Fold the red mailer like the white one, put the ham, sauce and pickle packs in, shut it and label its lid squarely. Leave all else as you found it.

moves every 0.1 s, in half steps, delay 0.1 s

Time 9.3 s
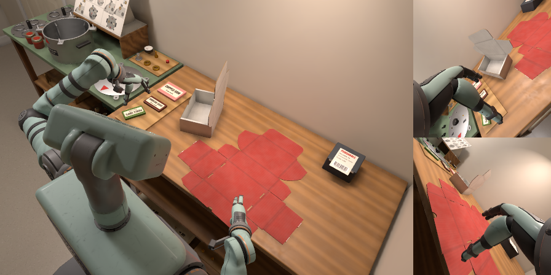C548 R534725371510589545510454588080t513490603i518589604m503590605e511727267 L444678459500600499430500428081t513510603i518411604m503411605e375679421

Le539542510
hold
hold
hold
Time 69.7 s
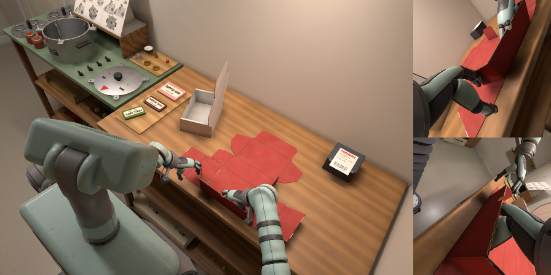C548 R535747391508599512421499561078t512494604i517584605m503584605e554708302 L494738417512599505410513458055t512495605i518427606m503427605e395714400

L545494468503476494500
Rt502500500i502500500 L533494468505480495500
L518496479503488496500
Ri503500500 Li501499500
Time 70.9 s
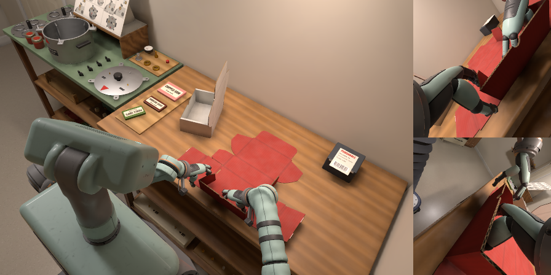C548 R535746391508599512421499561078t512494604i519585606m504584605e554709302 L504737411514599510420517443056t512495605i518426605m504426605e409722390

L500498498
hold
hold
Ri500503498 Li500500501
Rt503501501i500504498 L503498496t500495500i500508501m500506500
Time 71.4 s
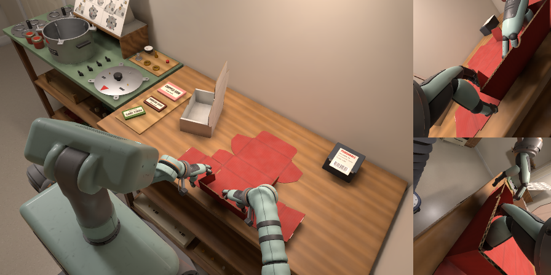C548 R535746391508599512421499561078t512494604i518584606m503584605e554709302 L504737411514599510420517443056t512495605i518426605m504426605e409722390

Ri500504498m501502501 L509496494500498500500t500489500i500514501m500511500
Ri500504497 L514496491t500488500i500512500m500512500
Ri500504497 L514496489t500489500i500511500m500512500
Rt502500500i500501498m501501500 L513498488t501501500i500505500m500507500
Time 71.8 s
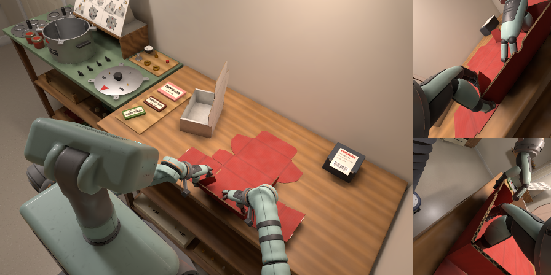C548 R535746391508599512421499561078t512494605i518586605m503584605e554709302 L506737410514599510420517442037t511487605i518437606m504437606e411723389

Rt501504501i500497501m500499500 L513498488t502496499i500504499m500499499
Rt501508501i500492503m500497500 L513496488t502491498i500505498m500498499
Rt501507502i500494503m500498501 L511496488t501495499i500502499m500497499
Rt501505501i500495502m501499501 L511498488t500493499i500504499m500502499
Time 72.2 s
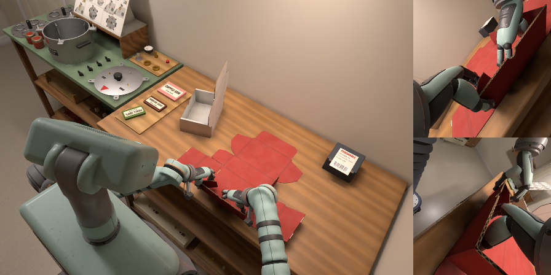C548 R535747391508599512421499561078t512494604i518586605m503584605e554709302 L509737407514599510421517442030t513484604i517443605m504440605e414724388

Rt501504501i500496501 L509498487m500503500
Rt501503501i500497501 L507498487i500503500
Rt501502501 L507498487t500495500i500503500m500502500
Rm501500501 L505500485i500503500m500502500
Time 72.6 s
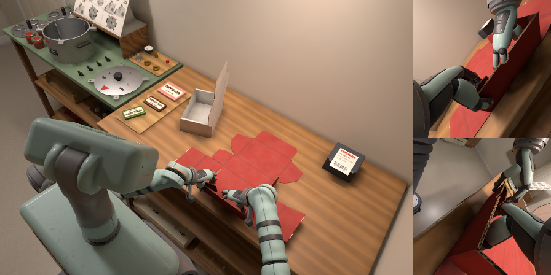C548 R535747391508599512421499561078t512494605i518586605m503584605e554709302 L510737405514598510421517442023t513480604i517446604m504442605e416724386

Rt501503501m501499501 L503500484t500496500i500503500m500502500
Rt501506501i500495501m501498501 L502498490t500496499i500503499m500503500
Rt501508502i500494501 L501498496i500504499m500503500
Lt500497499
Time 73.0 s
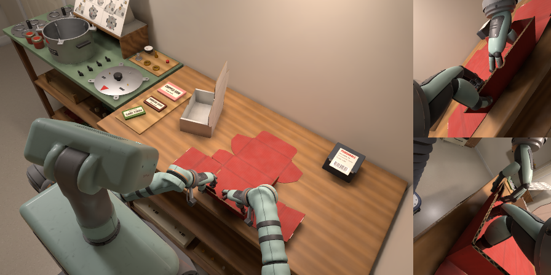C548 R535747391508599512421499561078t512494605i518586605m503584605e554709302 L511737402514598510421517442017t512476603i517449604m504445604e417725384

Rt501507501
Rt501505501i500495501 Lt501497500i500502500m500501500
Rt501504501i500496501 Lm500501500
Rt501503501i500497501m501499501 L500498500t501496500i500502500
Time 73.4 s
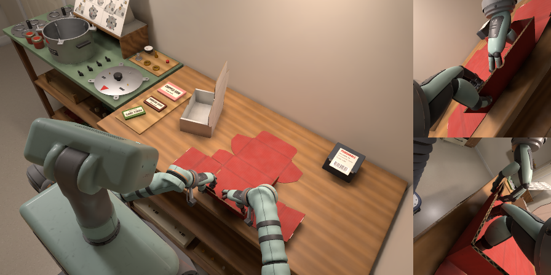C548 R535747391508599512421499561077t511495605i518585605m503584605e554709302 L511737402514598510420517442015t513476604i517450604m504447604e417725384

Rt501502501 Lt500498500i500501500
Rm501500500 L502496502t500501500i500500499m500499500
L503488505i500499500m500498500
Rt501504501i500496501m501499501 L503478507t500502500i500498500m500497500
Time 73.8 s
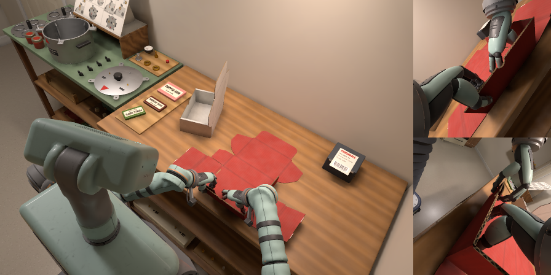C548 R535747391508599512421499561077t511495605i517585605m503584605e554709302 L511737402514599510420517442016t513477604i517450604m504447604e417725385

L502464509t500502499i500497500m500497500
Rt501503501i500497501 L502448511t500502499i500497500m500497500
L502440519500508502500t500508500i500488501m500490501
Ri500496501 L502442531499522506500t500511501i500485501m500489501
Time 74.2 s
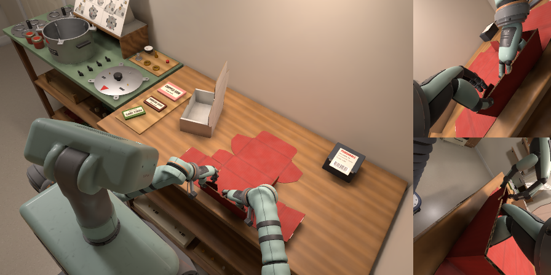C548 R535747391508599512421499561077t511495605i517585605m503584605e554709302 L512728404514599509420517443024t513481604i517446604m504443604e421724385

Rt501505501i500495501m501498501 L502456529497524506500i500489500
Rt501507501i500494501 L501478515t500503500i500495500
L499494504500504500500
Rt501506501i500495501 Lm500499500
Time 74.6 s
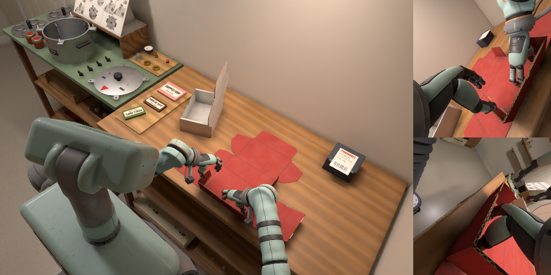C548 R535747391508599512421499561077t512494605i518585605m503584605e554709302 L512721409513599506413514453044t513490604i517433605m504433605e425721392

Rt501505501i500496501
Rt501503501i500497501m501499500
hold
Rt501502501i500498501 Lt500501500i500499500m500501500
Lt500505501i499493501m500509496
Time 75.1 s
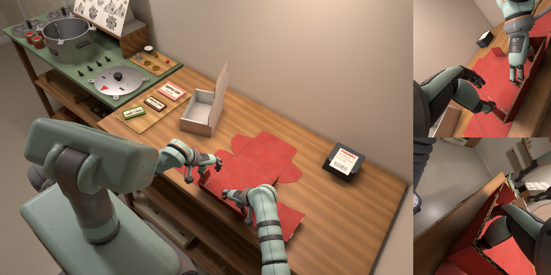C548 R535747391508599512421499561077t511495605i517585605m503584605e554709302 L512721409513599507413514454044t513489604i517433605m504432605e425721392

Lt500513501i498486501m500522484
Lt500518500i496482499m501528468
Lt500516498i496486497m502520464
hold
